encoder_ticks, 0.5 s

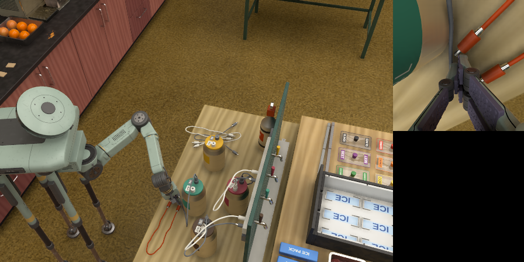R joints -44 104 93 124 96 82 -12, 668 -100 26, 26 10 -96, -90 -34 -28, 0. Torso joints 538. Base. Camera 801 -1212 1822, 0 67 -75, 100 -4 -4
1548,3232,3111,3463,3146,2986,1909,0,538,0,0,2048

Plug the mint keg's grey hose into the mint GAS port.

1526,3266,3047,3482,3083,3014,1914,36,538,0,0,2048
